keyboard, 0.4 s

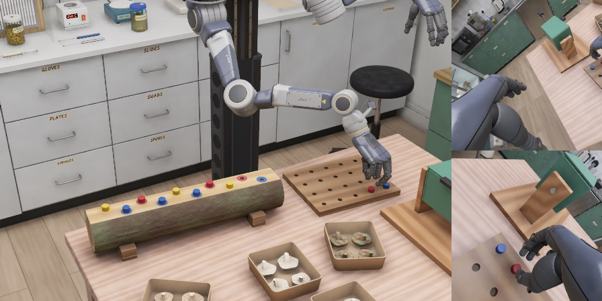R 418 993 1529, 0 100 0, 71 0 -71, 23, tips 15 28 124, 24 66 125, 7 66 125, -10 40 66, -21 39 60. L 583 679 1830, 0 100 0, -47 0 88, 96, tips 15 12 123, 21 -106 124, 4 -106 125, -13 -107 122, -28 -104 102. Base. Camera 1915, 0 51 86, 100 1 0

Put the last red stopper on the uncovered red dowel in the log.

R> a1 f4 s1
